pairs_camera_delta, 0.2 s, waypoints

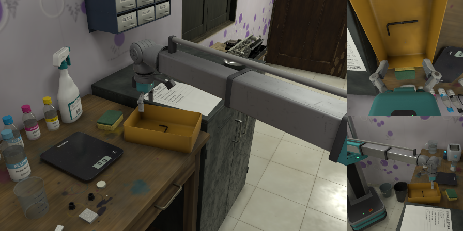R -93 -33 1042, 0 86 52, -33 49 -81, 70. Camera 623, 0 -86 -52

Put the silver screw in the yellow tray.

done
